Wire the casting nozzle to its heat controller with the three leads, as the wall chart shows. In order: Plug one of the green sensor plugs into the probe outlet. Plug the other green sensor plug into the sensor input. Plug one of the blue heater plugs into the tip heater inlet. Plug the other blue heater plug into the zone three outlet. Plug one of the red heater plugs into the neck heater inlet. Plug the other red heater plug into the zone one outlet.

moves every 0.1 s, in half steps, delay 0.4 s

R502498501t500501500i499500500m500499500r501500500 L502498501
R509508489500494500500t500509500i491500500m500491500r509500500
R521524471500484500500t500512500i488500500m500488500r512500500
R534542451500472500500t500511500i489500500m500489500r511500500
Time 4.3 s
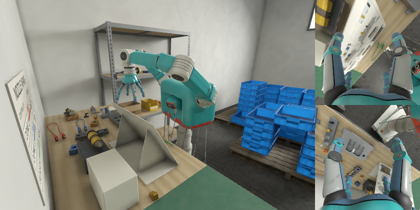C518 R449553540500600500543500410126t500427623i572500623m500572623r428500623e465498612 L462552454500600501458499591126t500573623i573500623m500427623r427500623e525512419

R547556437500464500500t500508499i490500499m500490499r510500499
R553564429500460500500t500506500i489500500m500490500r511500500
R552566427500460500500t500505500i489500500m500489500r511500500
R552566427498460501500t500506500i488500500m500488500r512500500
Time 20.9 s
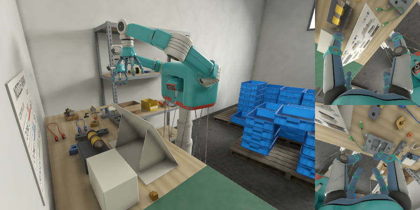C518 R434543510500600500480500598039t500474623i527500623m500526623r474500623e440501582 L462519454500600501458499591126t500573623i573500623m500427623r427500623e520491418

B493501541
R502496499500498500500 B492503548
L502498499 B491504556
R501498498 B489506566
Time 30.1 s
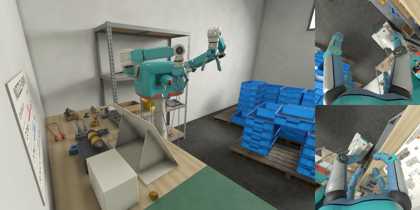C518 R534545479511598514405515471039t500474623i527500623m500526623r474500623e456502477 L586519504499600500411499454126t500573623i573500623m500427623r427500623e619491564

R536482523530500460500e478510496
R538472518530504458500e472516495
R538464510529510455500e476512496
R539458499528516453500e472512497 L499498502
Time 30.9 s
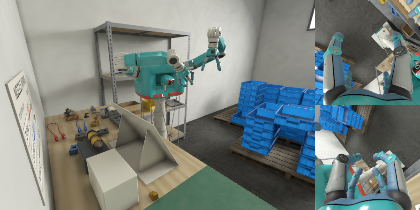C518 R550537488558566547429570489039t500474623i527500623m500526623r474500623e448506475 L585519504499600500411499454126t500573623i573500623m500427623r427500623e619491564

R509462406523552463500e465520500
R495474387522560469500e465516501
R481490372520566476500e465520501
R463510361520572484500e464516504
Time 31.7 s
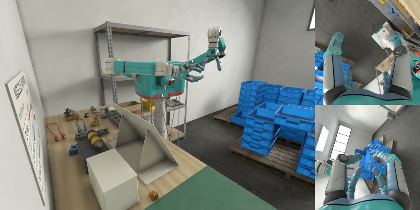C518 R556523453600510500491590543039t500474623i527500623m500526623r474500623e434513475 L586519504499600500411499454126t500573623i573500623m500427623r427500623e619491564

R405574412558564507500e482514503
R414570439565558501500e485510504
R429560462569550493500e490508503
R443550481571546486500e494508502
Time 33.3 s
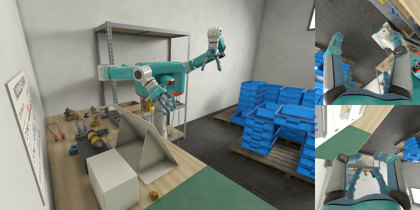C518 R512560418559577476579451536039t500474623i527500623m500526623r474500623e424521476 L585519504499600500411499454126t500573623i573500623m500427623r427500623e619491564

R399486497527510524500e496466507
R399480497521508523500e497468505
R407476501519506522500e499472504
R414474503516506520500e498474507
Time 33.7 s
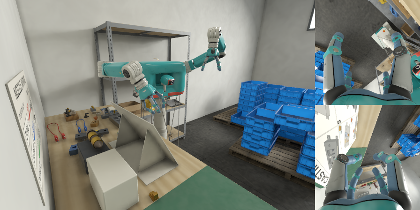C518 R496559420551586500586449505039t500474623i527500623m500526623r474500623e424517477 L585519504499600500411499454126t500573623i573500623m500427623r427500623e619491564

R422474505513504517500e499476504
R431474507512504513500e497482505
R442474508511504509500e497486505
R454478507508504508500e498488507
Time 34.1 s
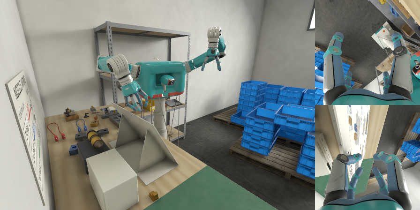C518 R475556420537592512593464493039t500474623i527500623m500526623r474500623e423510478 L585519504499600500411499454126t500573623i573500623m500427623r427500623e619491564

R464482506506504507500e499490502
R474486505e498492501
R487490504502500501500
R495496504
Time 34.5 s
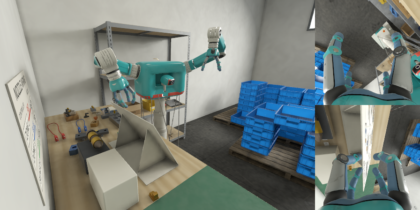C518 R461551421529594519595473487039t500474623i527500623m500526623r474500623e422506479 L585519504499600500411499454126t500573623i573500623m500427623r427500623e619491564

hold
hold
hold
R499522502
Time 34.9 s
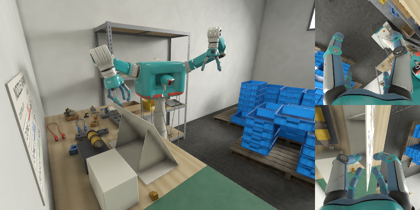C518 R457549421527594521596475485039t500474623i527500623m500526623r474500623e422504480 L585519504499600500411499454126t500573623i573500623m500427623r427500623e619491564

R501546502500502500500
R506556507
R513554511
R517548516
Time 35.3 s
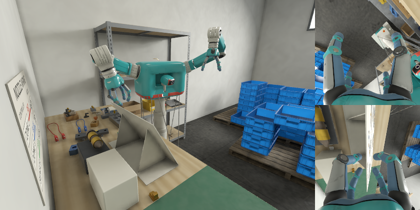C518 R457549422527594521596476485039t500474623i527500623m500526623r474500623e422504480 L585519504499600500411499454126t500573623i573500623m500427623r427500623e619491564

R517538516t500504500i496500500m500496500r505500500
R511522509t500505500i495500500m500495500r506500500
R504508505t500505500i495500500
Rt500505500i495500500m500495500r506500500
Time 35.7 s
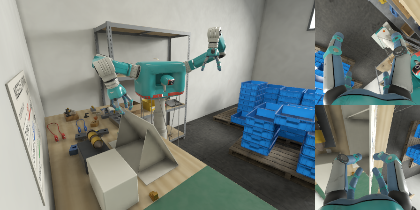C518 R459562423527594521596476484039t500474623i527500623m500526623r474500623e419509480 L585519504499600500411499454126t500573623i573500623m500427623r427500623e619491564

Rt500505500i495500500m500495500r506500500
Rt500505500i495500500m500495500r506500500
Rt500505500i495500500m500495500r506500500
Rt500505500i495500500m500495500r506500500
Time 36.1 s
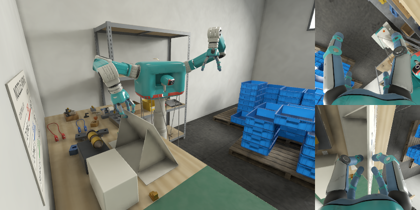C518 R461566425527594521596476484030t500479623i522500623m500522623r479500623e418510480 L585519504499600500411499454126t500573623i573500623m500427623r427500623e619491564

Rt500505500i499500500m500500499r506500500
Rt500505500m500501499r506500499
Rt500505500i501500499r507500499
Rt500505500r506500499
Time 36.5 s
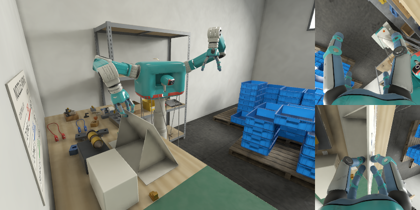C518 R461566425527594521596476484020t500485623i518500624m500518624r485500624e417510480 L585519504499600500411499454126t500573623i573500623m500427623r427500623e619491564

Rt500505500r505500500
Rt500505500r505500500
Rt500502498i498500499m500499499r503500498
Rt500504497i494500498m500495498r506500496
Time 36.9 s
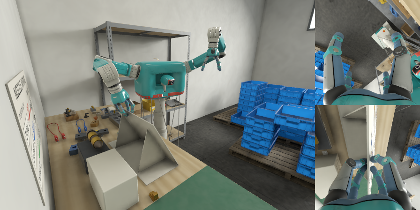C518 R461566425527594521596476484014t500491623i518500623m500518623r492500623e417510480 L585519504499600500411499454126t500573623i573500623m500427623r427500623e619491564

hold
Rt500505498m500495499r507500497
Ri496500499
R501496502
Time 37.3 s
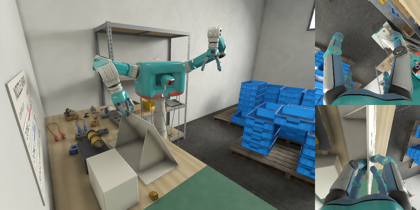C518 R461566425527594521596476484012t500492624i518500623m500518622r494500624e417510480 L585519504499600500411499454126t500573623i573500623m500427623r427500623e619491564

R503496503t500507496i494500497m500495498r510500494
Rt500509495i491500496m500492496r513500492
R501496504
Rr513500492
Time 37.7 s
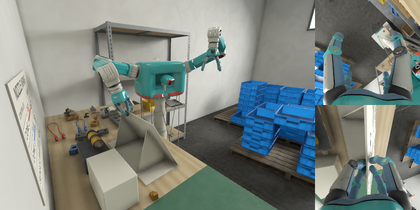C518 R461566425527594521596476484008t500493624i514500622m500514622r494500624e417510480 L585519504499600500411499454126t500573623i573500623m500427623r427500623e619491564

hold
R501496502
hold
hold
